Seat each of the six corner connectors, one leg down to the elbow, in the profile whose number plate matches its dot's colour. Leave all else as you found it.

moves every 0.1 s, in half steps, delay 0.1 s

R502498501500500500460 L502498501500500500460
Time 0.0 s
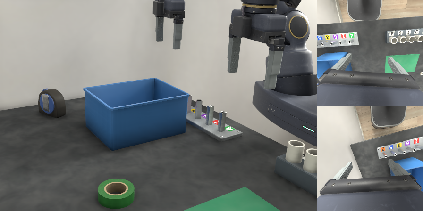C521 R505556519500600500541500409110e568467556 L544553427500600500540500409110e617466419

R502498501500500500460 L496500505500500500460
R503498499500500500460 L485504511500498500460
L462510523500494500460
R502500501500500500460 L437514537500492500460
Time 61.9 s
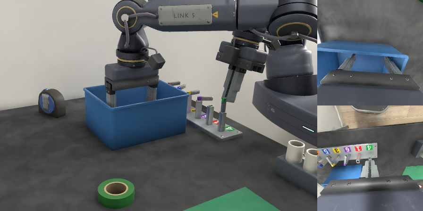C521 R540575453478597486554500416005e569466518 L484588442500600500416500446086e560520423

L502516496
hold
hold
hold
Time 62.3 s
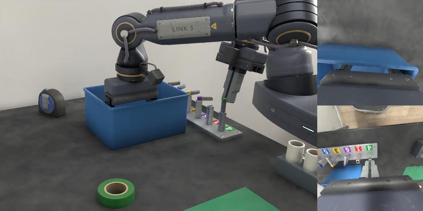C521 R540575453478597486555500416005e569466518 L484592441500600500416500445086e559521423

R502504501 L501500498499500502500
R502512501 L499504497
R502520501 L502508496
R502526501 L502508501500502500460
R502524501 L508504508500502500460
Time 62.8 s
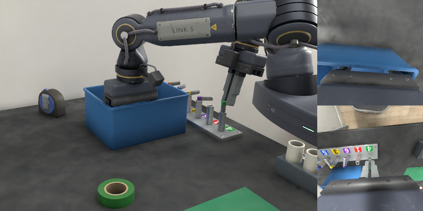C521 R540578453478597486555500416005e569467516 L484593440500600500416500445086e559522423

R502516501500500500514 L510500517500500500460
R502506501 L513500521500500500460
R502502501 L513500521500500500460
L513498521500500500468
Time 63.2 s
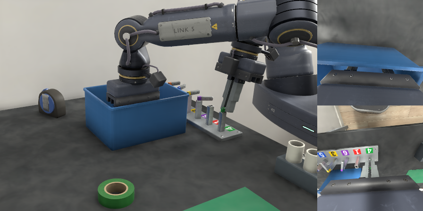C521 R540581453478597486555500416005e568468514 L485593444499600500416499446046e560520423

L512498522
L512500522
L513500521
R502492501 L513500521
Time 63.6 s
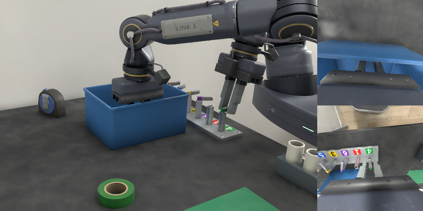C521 R540581453479597486555500416019e568468514 L487593447499600500416499446019e560518423

R502484501 L511498520
R502472501 L509496515
R502466501 L502494505
R502472501 L490490498
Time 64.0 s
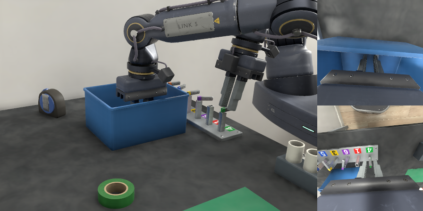C521 R540578453478597486555500416019e569467516 L489593451500600500416499446019e561517424

R500478500 L481492494
L476494494
L480498496
L490498498
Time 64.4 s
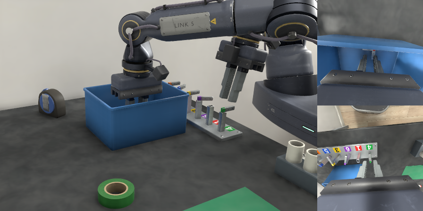C521 R540574453479597486555500416019e570466519 L485592450500600500416500446019e559520427

hold
R504498500
hold
R502498501
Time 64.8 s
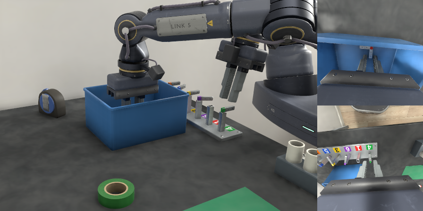C521 R540574453479597486555500416019e570466519 L484592450500600500416500446019e559521428

hold
L501502498
L501506498
L501510498
L501510498
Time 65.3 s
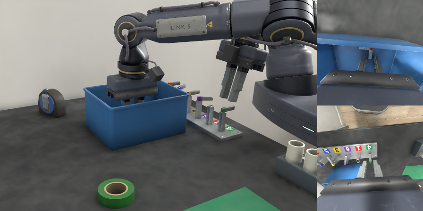C521 R540574453479597486555500416019e570466519 L484593450500600500416500446019e558521428

L503508499
L502504501
hold
L502498501500500500481
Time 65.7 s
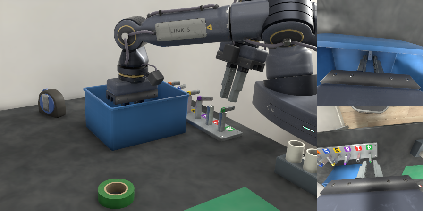C521 R540574453479597486555500416019e570466519 L484595449500600500416500446019e558522428

hold
hold
hold
R501500503 L502496501
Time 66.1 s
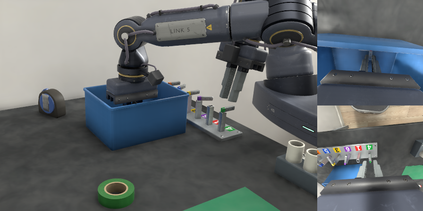C521 R540574453479597486555500416019e570466519 L484595449500600500416500446009e558522428

R497500512 L504482506
R492498525 L505464509
R485498541 L508442512506496500500
R477498555 L514432512513490501500
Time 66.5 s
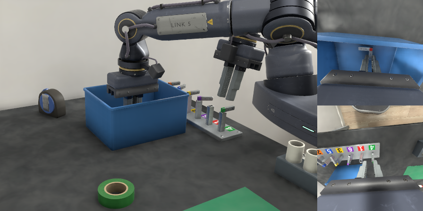C521 R538574458479597486555500416019e569465523 L484588451499600501417500445009e559518428

R471496559498498499500 L518440508521484502500
R466494560497498497500 L523454503527480503500
R462492549495500491500 L525462497531478504500
R459488535492500488500 L525462497533476505500e537480427
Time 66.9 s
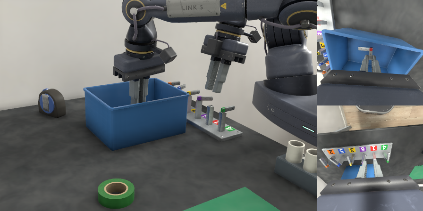C521 R531573470482597484555496417019e567465534 L488578452496598518425509435009e565511417

R457482515488498482500 L524462499533476505500e538486429
R454478500486498477500 L525464497533476505500
R454476492484498476500 L523464497531476504500
R453476489484496476500 L523462497531478504500
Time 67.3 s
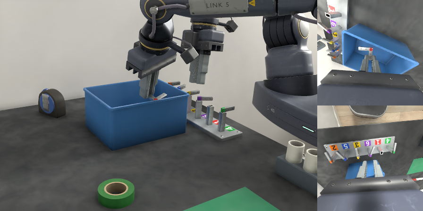C521 R521569471497597474554480419019e560468540 L493570451487591539437522426009e575507403

R453474489482496475500 L522462498531478504500
R451474488483498473500 L521462496531478504500
R453474487483498473500 L516472498523484503500
R453472489482496475500 L512480498518482499500
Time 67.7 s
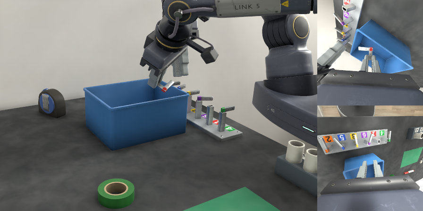C521 R510564468516591463550460423019e550474541 L497563451477581554447536423009e584505393

R452472491482496475500 L506490500519458475500
R453474489482498475500 L504496502524430452500
R451472488483498473500 L502498501527414440500
R451472488483498473500 L503498499527412435500
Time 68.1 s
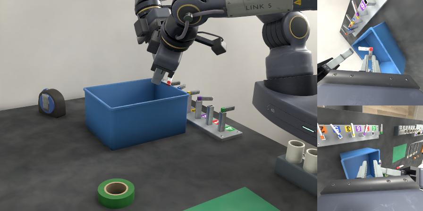C521 R501559466531583453544444430019e542480540 L498562451475579556487555418009e586502393

R453472489483498473500 L502498501526414437500e498480521
R454474490482498475500 L502498501526412437500
R462478486484498476500 L502500501529410436500
R474486480487498479500 L504498502528412438500
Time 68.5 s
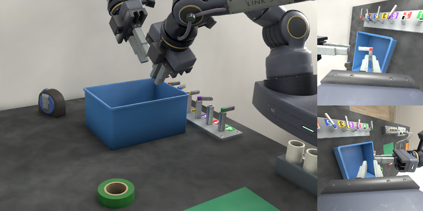C521 R491553464547569445533429438019e530493537 L497562451475579556561558446009e586497398

R486498477489498485500 L504498500527412435500
R498506478493500491500 L503498499526414437500
R508510480496500494500 L502498501527410435500
R512512481 L502498501525416441500
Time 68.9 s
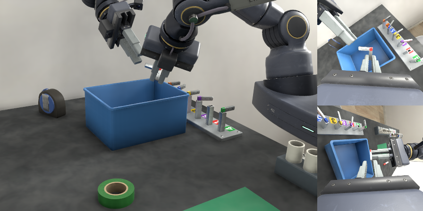C521 R488553459554560441525422443019e523503532 L498562451476579556597518517009e586491405

R511508489 L502498501515446463500
hold
L503498499503496499500
hold
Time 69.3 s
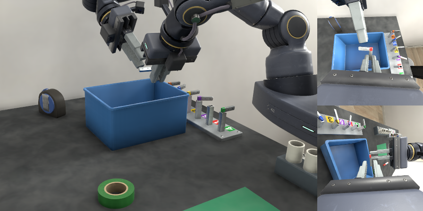C521 R489555458555560441525421444019e523503532 L497562451475579556591500540009e586489407

L503498499500500500500
hold
R503498499
R506500496
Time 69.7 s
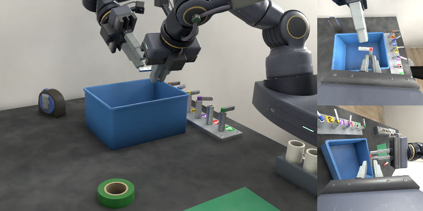C521 R489555457554560441525421444019e523503532 L498562451475579556591500541009e586489407

R510504491
R517508485
R521512481
R518512484
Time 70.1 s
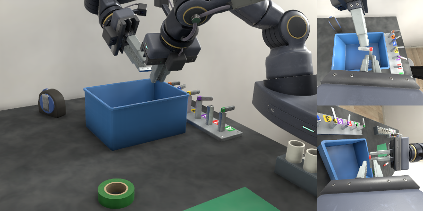C521 R491556455555560441525421444019e524503531 L497562451475579556591500540009e586489407

R513508490
R506504496
hold
hold
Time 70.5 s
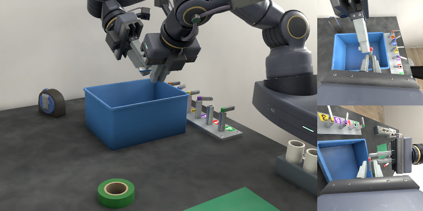C521 R493558453554560441525421444019e524502531 L498562451475579556591500540009e586489407

R502498501500500500481
hold
hold
hold
hold
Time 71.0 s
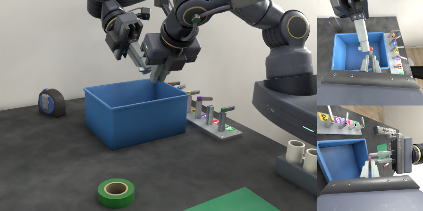C521 R493558453555560441525421444005e524502531 L498562451475579556591500540009e586489407

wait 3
L502500501500500500510
hold
R504498500
hold
hold
L502498501
hold
hold
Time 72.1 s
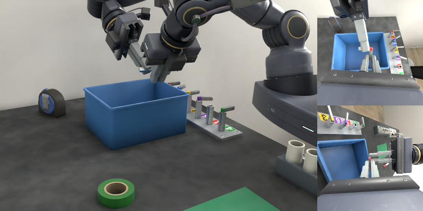C521 R493558453554560441525421444005e524502531 L498562451475579556592500540012e586489407

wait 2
R501498503 L503496497
R500498506 L505490493
R505500509505498504500 L510482480
R515502511512498507500 L518472466e521494481
